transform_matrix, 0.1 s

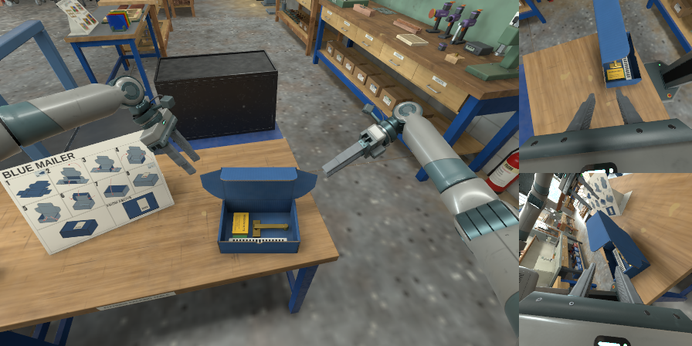R 634 -202 263, -31 81 -49, 50 -30 -81, 47. L 669 206 255, -5 -47 -88, -100 1 5, 50. Base. Head 0 46. Camera 138 0 766, 69 0 -72, 0 -100 0
right matrix: 0.809 0.497 -0.314 0.634 0.499 -0.299 0.813 -0.202 0.310 -0.815 -0.490 0.263; gripper: 0.047
left matrix: 0.019 -0.999 -0.050 0.669 -0.882 0.007 -0.471 0.206 0.471 0.053 -0.881 0.255; gripper: 0.050
base: 0.000 0.000 0.000
head: 0.001 0.800

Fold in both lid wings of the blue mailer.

right matrix: 0.558 0.784 -0.271 0.645 0.686 -0.254 0.681 -0.204 0.466 -0.566 -0.680 0.260
